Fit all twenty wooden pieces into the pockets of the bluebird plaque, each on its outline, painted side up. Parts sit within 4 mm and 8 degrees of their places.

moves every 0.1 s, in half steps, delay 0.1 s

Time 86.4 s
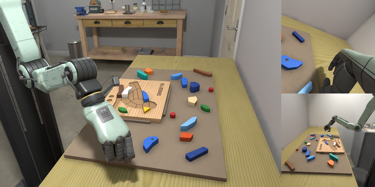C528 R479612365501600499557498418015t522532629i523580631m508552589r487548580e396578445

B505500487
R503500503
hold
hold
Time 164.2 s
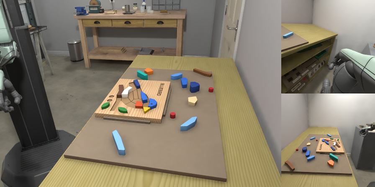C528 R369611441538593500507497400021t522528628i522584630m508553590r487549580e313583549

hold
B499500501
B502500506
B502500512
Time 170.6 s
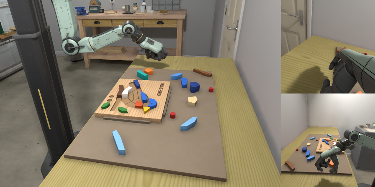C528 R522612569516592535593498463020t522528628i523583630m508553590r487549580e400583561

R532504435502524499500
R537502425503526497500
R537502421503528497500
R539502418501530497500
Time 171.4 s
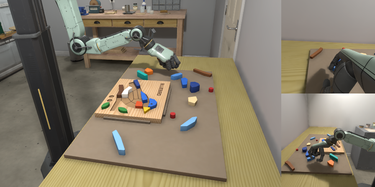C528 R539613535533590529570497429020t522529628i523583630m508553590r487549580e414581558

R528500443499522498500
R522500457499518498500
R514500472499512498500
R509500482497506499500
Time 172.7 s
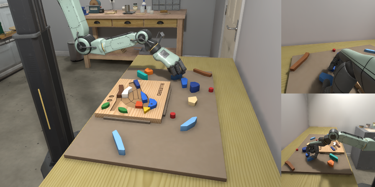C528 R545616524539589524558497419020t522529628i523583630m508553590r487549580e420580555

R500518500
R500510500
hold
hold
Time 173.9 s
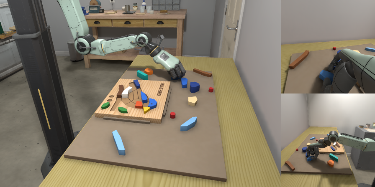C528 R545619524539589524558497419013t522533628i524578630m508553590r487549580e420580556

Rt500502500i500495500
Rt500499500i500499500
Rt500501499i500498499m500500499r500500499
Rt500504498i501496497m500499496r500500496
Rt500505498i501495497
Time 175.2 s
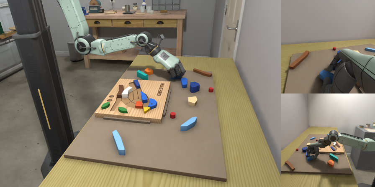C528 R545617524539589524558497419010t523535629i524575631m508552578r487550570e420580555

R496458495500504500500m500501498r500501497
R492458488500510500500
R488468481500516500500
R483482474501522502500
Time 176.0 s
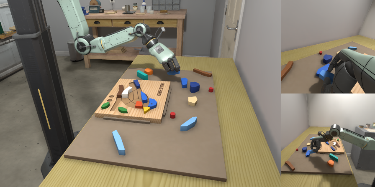C528 R538608512544589511529498404010t523535629i524575631m508553577r487551567e420580556

R474500458498536501500
R474500458499538503500
R474500458501538502500
R473500456500536500500
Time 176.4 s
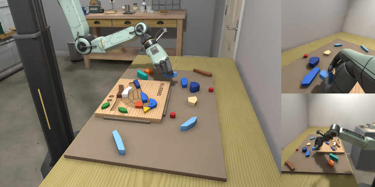C528 R532607502546589499501498400010t523535629i524575631m508553577r487551567e422580555

R473502456498536501500
R474500458499538503500
R474500458501538502500
R476500457500536500500
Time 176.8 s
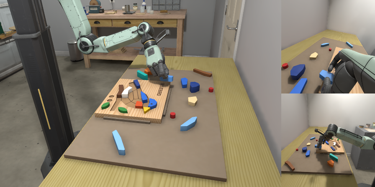C528 R526608492543589486473498404010t523535629i524575631m508553577r487551567e426579554

R476500457500536500500
R474500458500538500500
R474500458501538502500
R476500457501536502500
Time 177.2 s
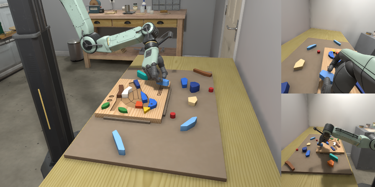C528 R520608482538589474447498415010t523535629i524575631m508553577r487551567e432577551

R478500457500536500500
R476500457500536500500
R476498457501536502500
R475498455501538502500
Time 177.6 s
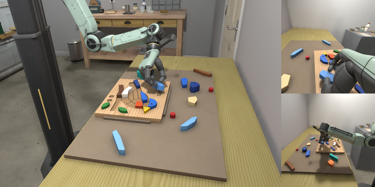C528 R515608471529589465425499433010t523535629i524575631m508553577r487551567e439573546

R475500455500536500500
R475500455500536500500
R476500457501536502500
R476498457501536502500
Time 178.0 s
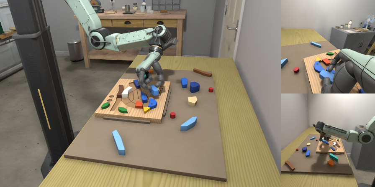C528 R509608461518589458410498457010t523535629i524575631m508553577r487551567e447568539

R476500457500536500500
R478500459500534500500
R481500460500532500500
R483498468500526500500
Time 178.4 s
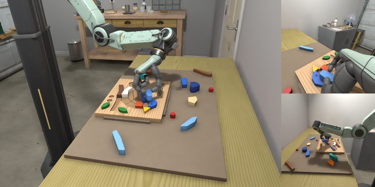C528 R503608452507589455402499482010t523535629i524575631m508553577r487551567e455561530

R486498475500520500500
R491500484500514500500
R494502489500508500500
R496502495500504500500
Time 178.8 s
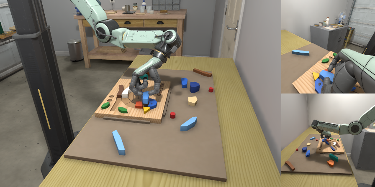C528 R501608447501589454400498494010t523535629i524575631m508553577r487551567e458556525

R499500498500502500500
hold
Rt500506497i501494498m500501499r500501500
hold
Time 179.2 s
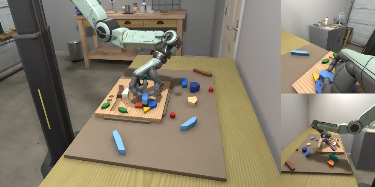C528 R500608447501589454400498495010t523535629i524575631m508554576r487551567e458556525

hold
R500502500
R502504499500502500500
R501506497
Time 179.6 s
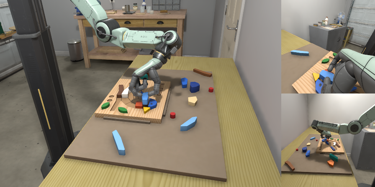C528 R501609447501589454400498495011t522535629i524575631m508554576r486552567e458555524

R499506498
R500506500
R501504502
R501502502
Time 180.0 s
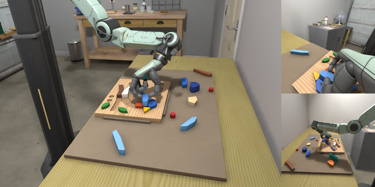C528 R501610447500589454400498496011t522535629i524575631m508554576r486552567e459555524

hold
R500502500
R500502500
R501504502
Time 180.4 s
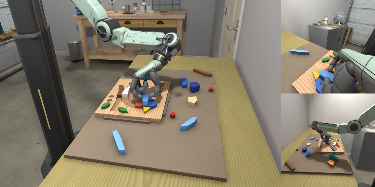C528 R501610447500589454400498496011t522535629i524575631m508554576r487552567e459555524

R501508502
R500510500
R500510500
R500510500
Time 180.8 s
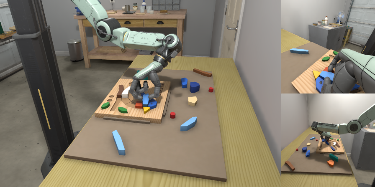C528 R501612447501589454400498496011t522535629i524575631m508554576r487552567e459555524

R500510500
R500510500
R500504500
hold
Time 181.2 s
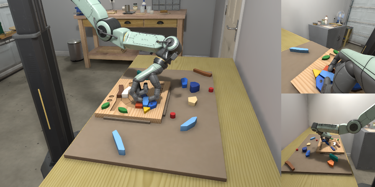C528 R501614447500589454400498496011t522535629i524575631m508554576r487552567e459555524

R500500500
hold
hold
Rt500504498i501494498
R500502500t500501499i500498499
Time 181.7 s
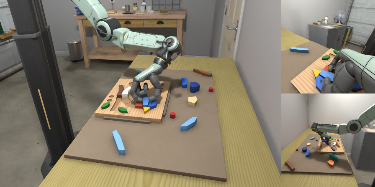C528 R501614447501589454400498496011t522535629i524575631m508554576r486552567e459554524

Rt500499500i500501500
hold
Rt500498500i500501500
Rt500497500i500504500m500499504r500498503
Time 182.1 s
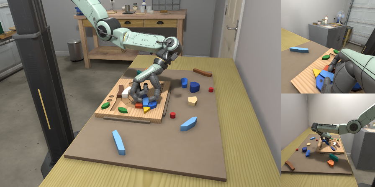C528 R501614447501589454400498496012t522534629i523576631m508554576r486552567e459554524

Rt500494500i499507499m500498508r500497507
R500496500t500496500i499506499m500498509r500497508
R500490500t500499500m500499509r500498508
R501488502r500499506
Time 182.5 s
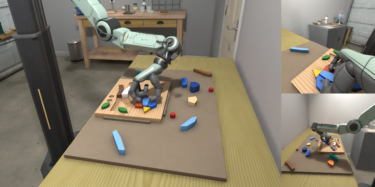C528 R501613447501589454400499496019t522529629i523583630m508552585r487548576e459555524

R501488502t500501500m500501504
R508492504500496500500
R515498508500488500500
R525500513500480500500
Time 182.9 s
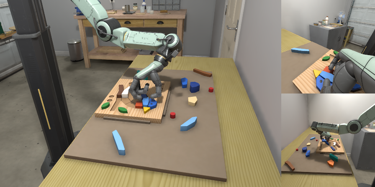C528 R503612448503589455400499491019t522530629i523583630m508553589r487548579e459555525

R533500517503474501500
R540498519503468501500
R542500520503466501500
R544500519502464499500
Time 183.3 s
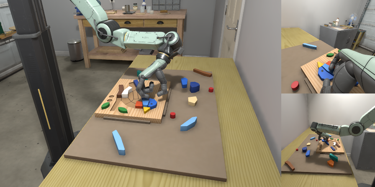C528 R512612452512590458405498469019t522530629i523583630m508553589r487548579e457559530

R544500519502464499500
R545500521503464501500
R547498521503464501500
R545500521501464502500
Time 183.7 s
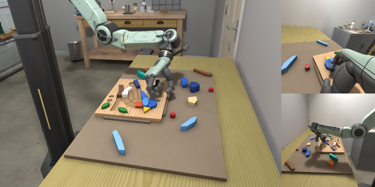C528 R522611457522591465417498444019t522530629i523583630m508553589r487548579e456562535

R544500519501464502500
R546498519502464499500
R544500519502466499500
R544500519501466502500
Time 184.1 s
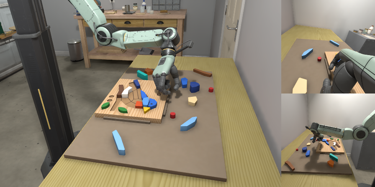C528 R533612462529592473436498423019t522530629i523583630m508553589r487548579e454564538

R546500519501464502500
R546500519501464502500
R546498519501464502500
R547498521503464501500
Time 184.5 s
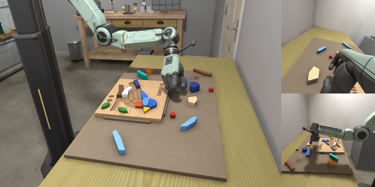C528 R543612466533593482459497409019t522530629i523583630m508553589r487548579e454564539

R546500519503464501500
R546500519501464502500
R546498519500464500500
R546498519500464500500
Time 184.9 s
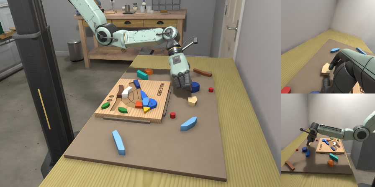C528 R554612471535593492486497401019t522530629i523583630m508553589r487548579e454564539

R546500519501466502500
R548500518501466502500
R548500518499464503500
R546498519499464503500
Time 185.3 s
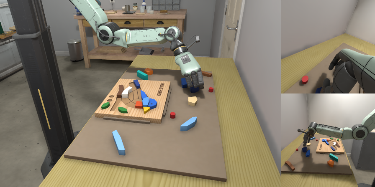C528 R565612476533594501514497401019t522530629i523583630m508553589r487548579e458561537

R546498519500464500500
R543500517500466500500
R541500516501470502500
R536502514501474502500
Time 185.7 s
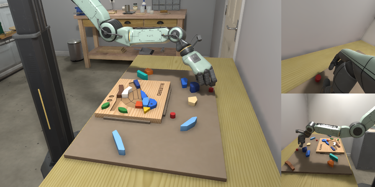C528 R574612481530595509539497408019t522530629i523583630m508553589r487548579e462557535

R529502512500478500500
R520504508500486500500
R510508505500492500500
R505508503500494500500
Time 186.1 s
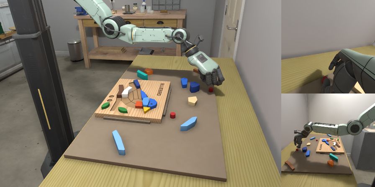C528 R579613483528595513550497413019t522530629i523583630m508553589r487548579e465554533

R503510501
hold
hold
hold
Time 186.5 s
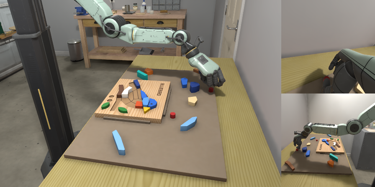C528 R580614483528595513551497414019t522530629i523583630m508553589r487548579e466553533

R500512500i500499500
R500524500
R500530500
R500530500
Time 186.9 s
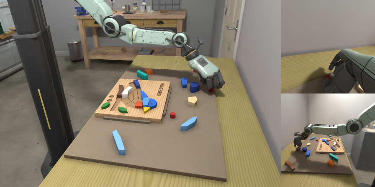C528 R580618483528595513551497414018t522530629i523582630m508553589r487548579e466552533

R500522500499500498500
R500514500
hold
hold
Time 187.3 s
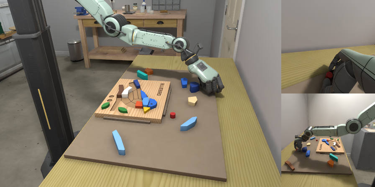C528 R579622483528595513551496414018t522530629i523582630m508553589r487548579e467552532

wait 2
Rt500503500i500497500
Rt500505500i501495500
hold
Ri501495500
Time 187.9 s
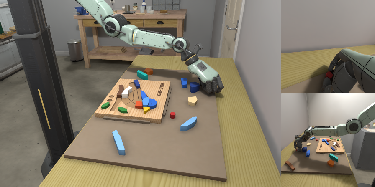C528 R580622483529595513551496414012t522534629i523578630m508553589r487548579e467552532

Ri500495500
Rt500501500i500495500
Rt500502500i500495500
Rt500503500i500498500
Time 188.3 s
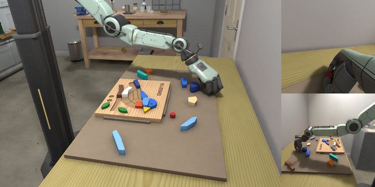C528 R580622483529595513551496414008t522536629i524573631m508553589r487548579e467552532

Rt500501499i500499499
Rt500503498i500497498m500499497r500501497
Rt500503498i501495497m500500496r500500496
hold
Rt501505499i501494498m500500496r500500497
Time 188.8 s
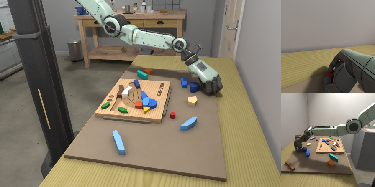C528 R580622483529595513551496414006t522537628i524572630m508553586r487548576e467552532

Rm500500496r500500497
Rr500500497
Rt500505498m500500496r500501497
Rm500500496r500501497
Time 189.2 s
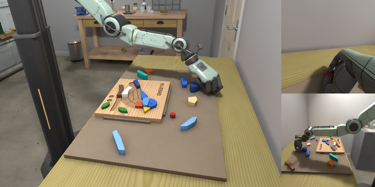C528 R580622483529595513551496414006t523537629i524572631m508553582r487548573e467552532

R500496500r500501497
R498486501i501494497m500500497r500501497
R496474501
R494462500m500501498r500501498
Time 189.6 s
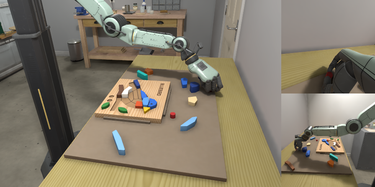C528 R579620483529595513551496414006t522537628i524572631m508553577r487550569e466553533

R480458498
R463458495
R441470494
R423486489
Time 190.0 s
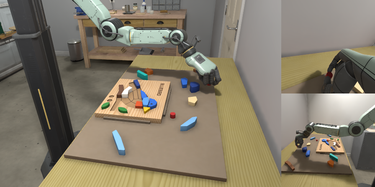C528 R573611482529595513551496414007t522537628i524572631m508554576r487551568e458560535

R410500489
R401502488
R397502487
R397502487
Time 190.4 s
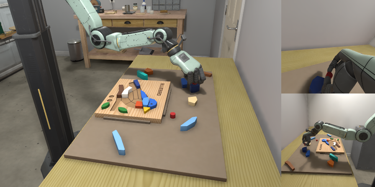C528 R553610480529595512551496414007t522537628i524572631m508554576r487551568e441571538

R397502487
R395502488
R395504488
R395504488
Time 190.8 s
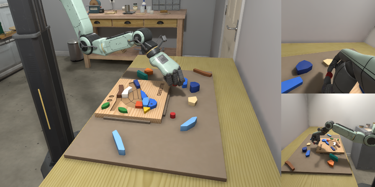C528 R530610477529595512551496414007t522537628i524572631m508554576r487551567e424578543

R395502486
R396502485
R397502487
R397502487
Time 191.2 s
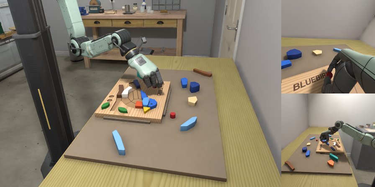C528 R507610474529595513551496414007t522537628i524572631m508554576r487551568e411581550

R395502488
R397502487
R401502486
R406502488
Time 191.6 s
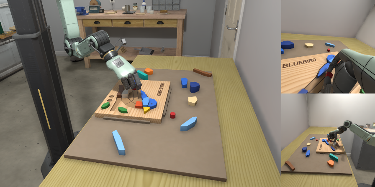C528 R484610471529595513551496414007t522537628i524572631m508554576r487551567e402582557

R419502490
R434504492
R451506493
R467510496
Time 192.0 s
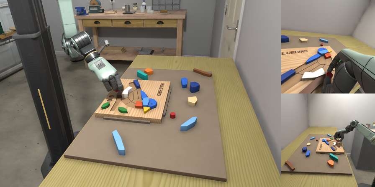C528 R468610469529595513551496414007t522537628i524572631m508554576r487551567e400583562

R480510498
R491510499
R497508499501500502500
hold
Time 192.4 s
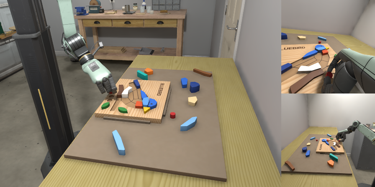C528 R464613468529595513551496414007t522537628i524572631m508554576r487551568e399583562

hold
hold
R500500500
R500504500
R501508502
